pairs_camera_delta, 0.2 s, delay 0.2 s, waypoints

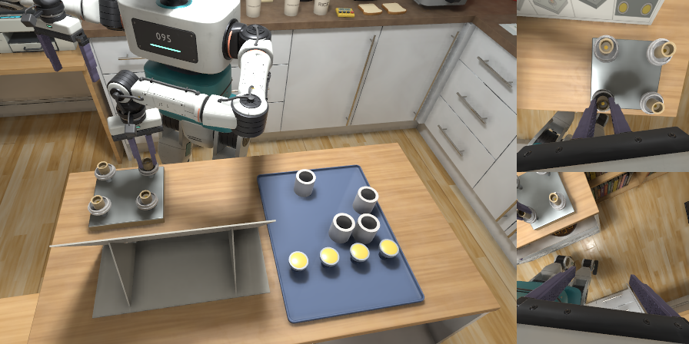R -556 -307 1040, -4 66 75, -93 -29 20, 128. L -326 -32 999, -4 66 75, -93 25 -27, 28. Base. Camera 837, 5 -66 -75

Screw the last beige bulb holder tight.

R: position x=+0 y=+0 z=+0 | L: position x=+0 y=+0 z=-1 rotation rx=-2.2 ry=+32.7 rz=+37.3 grip=-10 | base forward=+0 left=+0 turn_left=+0.0
